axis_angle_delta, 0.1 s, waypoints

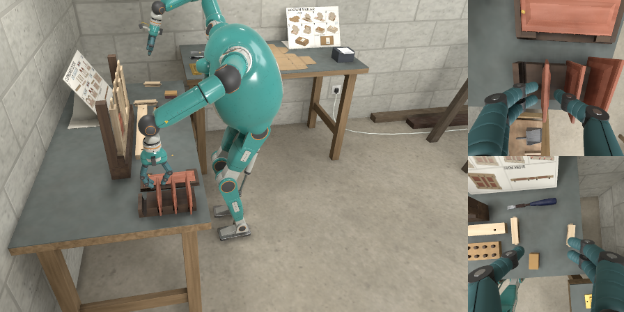R 404 -406 1023, 30 0 -95, -3 -100 -1, 68, tips 0 -43 145, 12 42 146, -12 42 146. L 409 602 874, 0 0 -100, -100 1 0, 24, tips 0 21 145, 12 -20 147, -12 -21 146. Base. Camera 352 1660 1703, -17 -80 -57, -98 20 1

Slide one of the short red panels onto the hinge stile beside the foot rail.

right position: 0.0 0.1 0.1; rotation: 0.66 0.40 0.64 0.3; gripper: 6.9; index: 0.0 0.1 0.0
left position: 0.0 0.0 -1.0; rotation: -0.27 0.49 0.83 0.7; gripper: 2.5; thumb: 0.0 0.1 0.0; index: 0.0 -0.1 0.0; middle: 0.0 0.1 0.0
base: 0.0 0.0 0.0
